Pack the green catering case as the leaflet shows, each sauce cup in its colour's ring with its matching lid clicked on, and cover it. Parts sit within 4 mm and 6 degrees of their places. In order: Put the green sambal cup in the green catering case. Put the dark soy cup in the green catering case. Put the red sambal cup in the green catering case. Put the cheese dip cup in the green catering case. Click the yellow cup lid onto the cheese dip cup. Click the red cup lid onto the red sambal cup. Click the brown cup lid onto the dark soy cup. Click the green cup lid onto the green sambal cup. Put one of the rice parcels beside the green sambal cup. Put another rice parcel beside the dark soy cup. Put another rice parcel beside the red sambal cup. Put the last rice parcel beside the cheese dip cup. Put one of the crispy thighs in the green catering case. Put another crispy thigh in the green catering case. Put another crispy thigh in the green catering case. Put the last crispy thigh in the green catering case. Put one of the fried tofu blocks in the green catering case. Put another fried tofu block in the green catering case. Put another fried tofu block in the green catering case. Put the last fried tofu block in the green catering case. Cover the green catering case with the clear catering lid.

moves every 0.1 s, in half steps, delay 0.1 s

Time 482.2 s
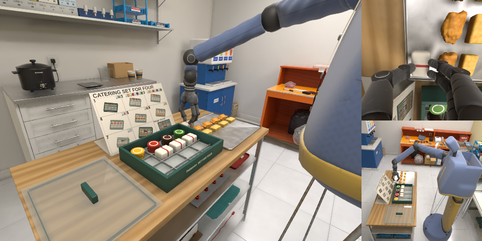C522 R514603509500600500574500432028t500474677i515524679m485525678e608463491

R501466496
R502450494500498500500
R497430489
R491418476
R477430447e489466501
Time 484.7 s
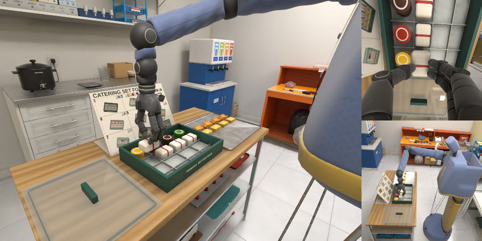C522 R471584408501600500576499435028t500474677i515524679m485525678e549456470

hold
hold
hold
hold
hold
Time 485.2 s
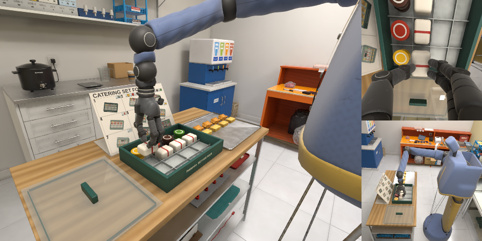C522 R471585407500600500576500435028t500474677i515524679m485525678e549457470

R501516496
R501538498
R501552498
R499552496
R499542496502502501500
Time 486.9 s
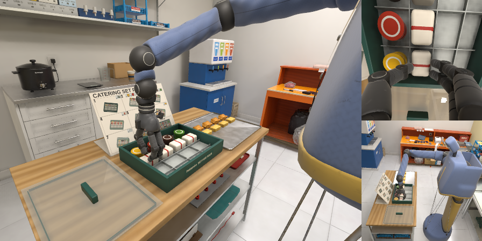C522 R471600407500600500575500434038t500469676i515530678m485530678e547466468

R501472498
R503456503t500495500i500504500m500505500
R520452525t500494500i500506500m500506500
R537458549500502500500i500505500
R552474568498502499500
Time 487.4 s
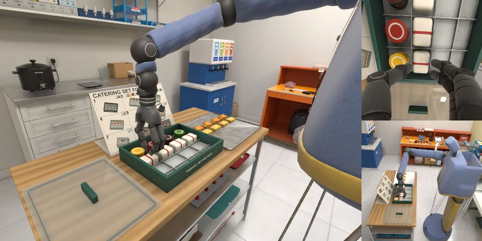C522 R473592410500600500575500434045t500465676i515533678m485533678e550461471

R561490582499502497500e579488543
R564500585501504498500e582488538
R563500582e582490538
R562498584500502500500e587492535
R564502583499502497500e587498531
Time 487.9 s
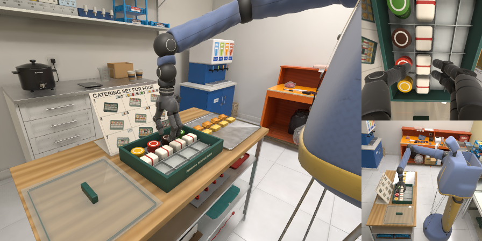C522 R491590435500600500573500432050t500463676i515535678m485536678e578456484

R562498584500504500500e587492529
R563504582
R564500585501502498500
R564498585501502498500
R562498584501504498500e576494513
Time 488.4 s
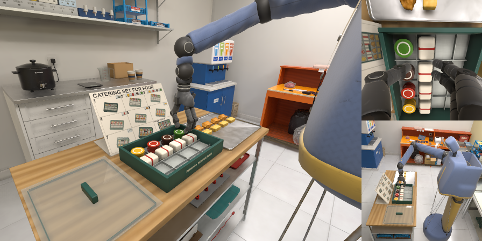C522 R509590459501600499572499430050t500463676i515535678m485536678e602454490

R562500584e576492513
R562500584500502500500e575494508
R564500583500502500500
R564498585
R564500583501504498500
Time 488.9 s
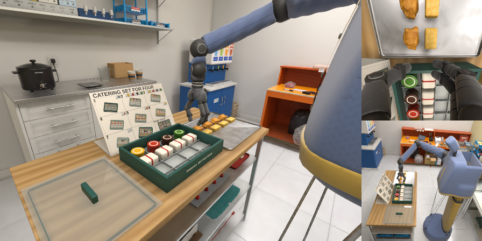C522 R524591481501600498570498429050t500463676i515535678m485536678e619452492

R563500582e556500501
R562500584502502501500e553496498
R562498584502502501500e547498498
R562496584501504498500
R562498584
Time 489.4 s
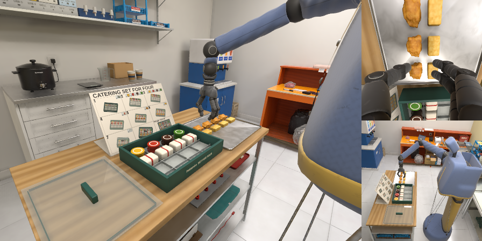C522 R544591508501600498568498427050t500463676i515535678m485536678e638451492

R565504581501502498500
R562498584502504501500e530502497
R562498584e524502497
R564498585503502499500e517506499
R563498582501504498500e506508500
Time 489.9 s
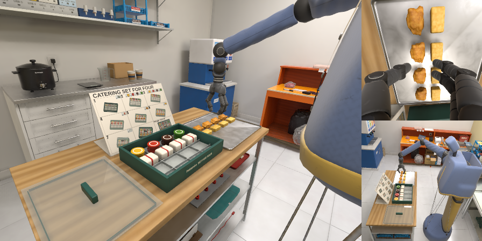C522 R560592530501600498566498425050t500463676i515535678m485536678e645452491

R556498576e501506503
R550498568e499508504
R539498550503502499500e493508502
R529498534
R514496517
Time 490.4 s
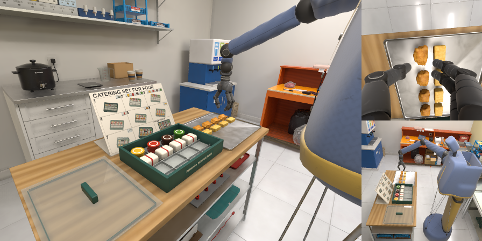C522 R575593550502600497565497424050t500463676i515535678m485536678e648452491

hold
R499496496
hold
hold
hold
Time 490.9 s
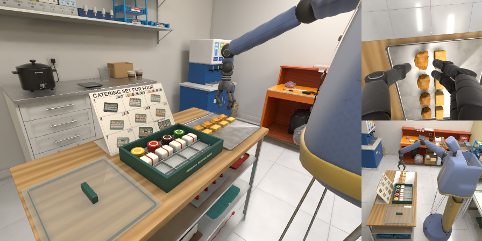C522 R576593553502600498564497423050t500463676i515535678m485536678e648452490

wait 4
R499512497
R498530499
R499540502e482548503
R499540502e488548498
R503536499
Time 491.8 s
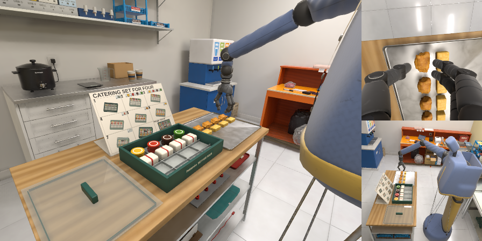C522 R576600553502600498564497423050t500463676i515535678m485536678e645460491

R499526497501502503500
R499520497
R500514500
R495510503500502500500
R491510508500506500500
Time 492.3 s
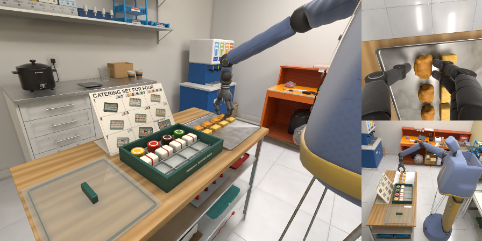C522 R576607554501600498564497423050t500463676i515535678m485536678e644463491

R491506510500514500500
R497500510503522499500
R505496506503530499500
R508496502500532500500
R507496498500520500500
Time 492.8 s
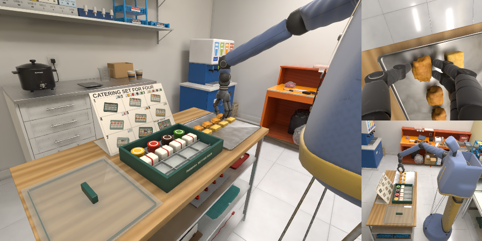C522 R575610557502600498550497413050t500463676i515536678m485536678e641466491

hold
hold
R499496497t500504500i500496500m500496500
Rt500505500i500495500m500495500
Ri500495500m500499500
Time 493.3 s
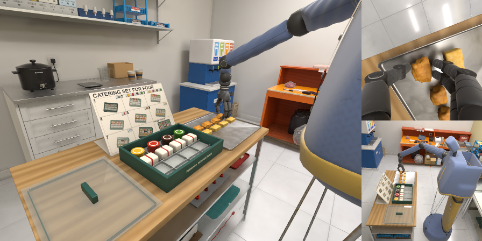C522 R575610557501600498542497409049t500463676i515535678m485536678e641467491

Rt500499500i500495500m500501500
Ri500495500
Ri500495500
Rt500505499i500499499m500497499
Rt500510498i500497499m500494499
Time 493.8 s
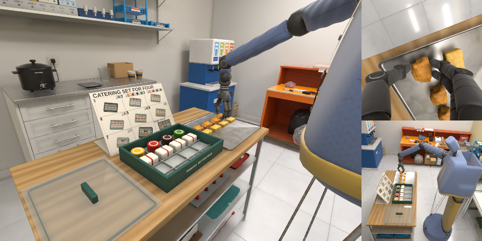C522 R575610557501600497542497409046t500463677i515528678m485536678e641467491

Rt500513497i500495498m500492498
hold
Ri500493498m500491498
hold
Ri500493498
hold
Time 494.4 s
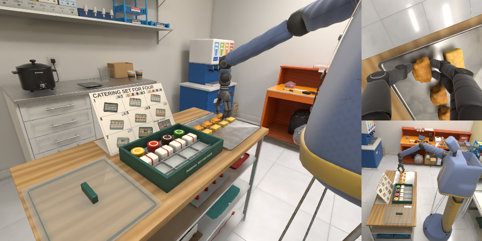C522 R575610557501600497542497409042t500467676i515529678m485534678e641467491

R501492498
R501486496
R499472496
R499454496
R496432492
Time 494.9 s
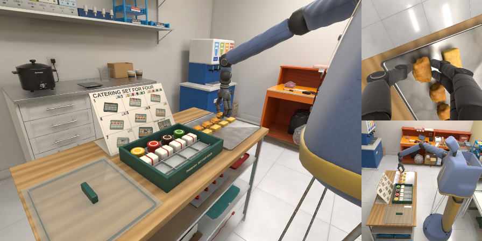C522 R575604557501600498542497409042t500467676i515528678m485534678e644464491

R495420482
R484426455e520468498
R470442428500498500500e520474498
R463466411e513486500
R459488402498498499500e504500499
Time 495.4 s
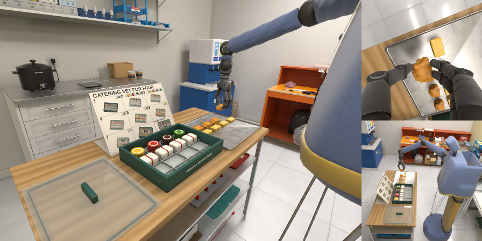C522 R571589546501600499543499410042t500467676i515528678m485534678e651456490

R459496402498496499500e499506502
R461498402e495504503
R460498400497498501500e492504504
R460496400497498501500e488504505
R460496400498498499500e480506504
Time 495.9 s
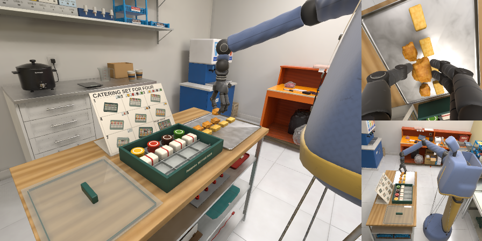C522 R559588519501600499545498411042t500467676i515528678m485534678e653455490

R460496400498498499500e478510504
R459498402497496501500e475508505
R460498400e471506506
R460496400498498499500e463508505
R459496402498498499500e458512506
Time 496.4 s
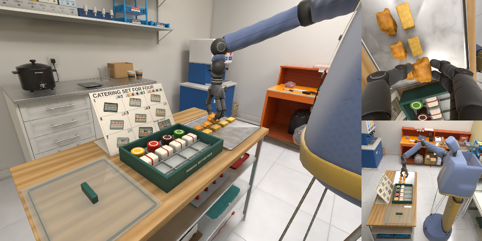C522 R548588492501600498547498412042t500467676i515528678m485534678e647456491

R459498402e452508506
R462498400500498500500
R459494402500496500500
R459498402498496499500
R463500411e443510501
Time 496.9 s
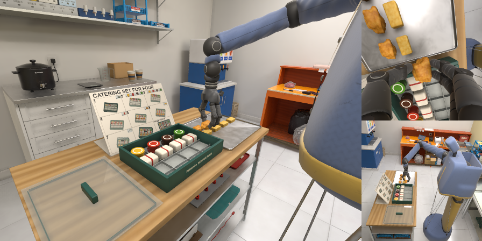C522 R537588464502600499549498413042t500467676i515528678m485534678e632458492

R469504424e452512500
R479514445e466514500
R489520469
R498512487
R499500496499498502500
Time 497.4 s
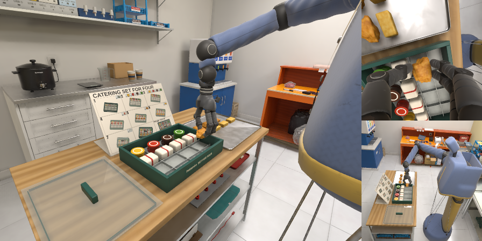C522 R531592449502600498550497413042t500467676i515528678m485534678e619461492

hold
hold
hold
R498516499
R497534501500502500500
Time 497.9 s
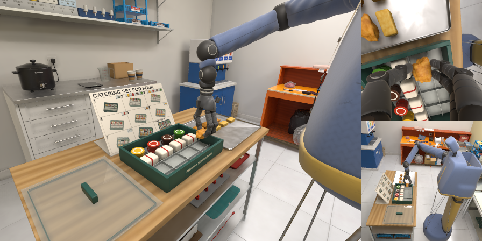C522 R531594449501600498550497414042t500467676i515528678m485534678e619463492

R500548500
R500550500
R500540500
R501524498t500507499i500495499m500494499
R501510496t500502500i500498500m500498500
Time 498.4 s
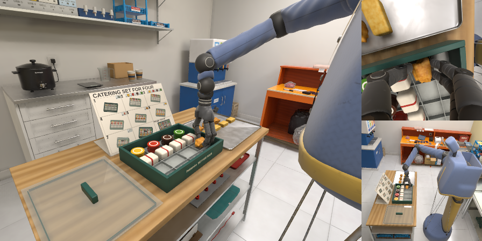C522 R531606450501600497550497413042t500467676i515528678m485534678e617470491

R501502496t500499500i500501500m500501500
Rt500498500i500502500m500502500
hold
hold
R499498497502500501500
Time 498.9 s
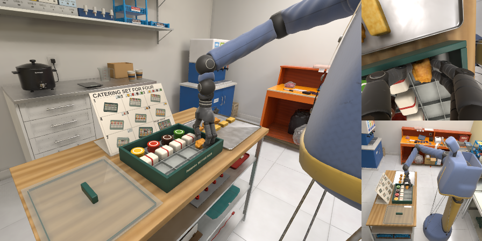C522 R531606450501600497550497413045t500465676i515531678m485535677e618470491

R499494496509498505500
R498490493516494509500e506490502
R499488491521486513500
R497486489523480513500
R496486484522472515500m500498500
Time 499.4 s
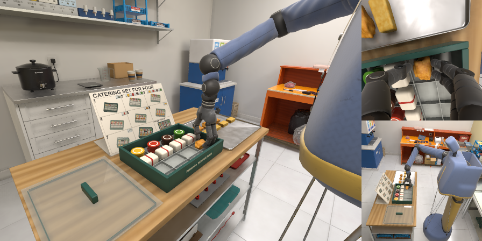C522 R530604449492599511557514419046t500465677i515531678m485536678e618469491

R494486486520466517500i500503500
R496492492513478512500
R494496498508492507500i500503500
R493496502505500506500
R496496501503500505500
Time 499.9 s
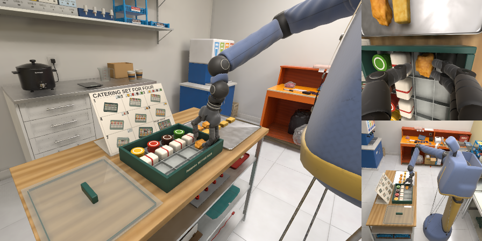C522 R528603448480596520568528432047t500465677i515534678m485535678e622470492

R498496499503500503500
hold
hold
hold
R501494496
R502488494
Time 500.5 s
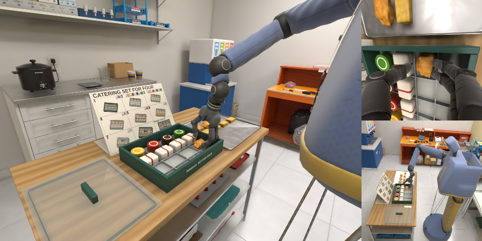C522 R528602449478595522567531432047t500465677i515535678m485534678e623470491

R502470494
R502454501t500498500i500501500m500501500
R509444519499500497500e529460503
R517444541495502494500e547454504
R525462568494502494500e569464500
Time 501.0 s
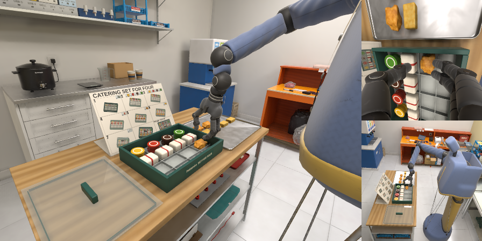C522 R529592452479596521567530432049t500463677i515535678m485535678e626464492

R530484591492502491500
R536496599492504491500
R536500599492504491500
R536502599492502493500e550492494
R536500599492502493500e542488494
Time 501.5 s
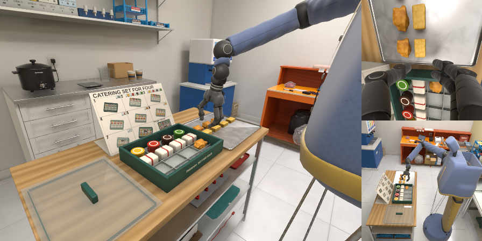C522 R540590480487598513567518428050t500463677i515535678m485535678e646458491

R536498599494504492500
R536498599494504492500
R537504597492502491500
R537504597492502491500e496498501
R536502599494504492500
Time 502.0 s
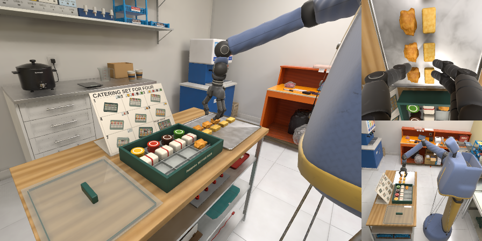C522 R549591506494600505567508426050t500463677i515535678m485535678e651457490

R535502597494504494500
R534502588495502494500
R530498580495502494500e471500506
R523498561497502495500
R514498542499502496500
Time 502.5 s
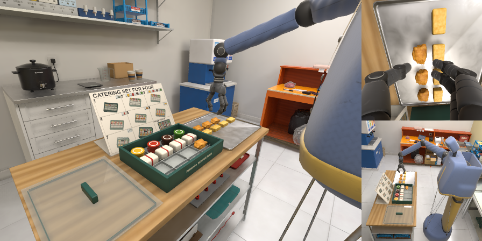C522 R559592533500600498565498424050t500463677i515535678m485535678e646456491

R509498519
hold
hold
hold
hold
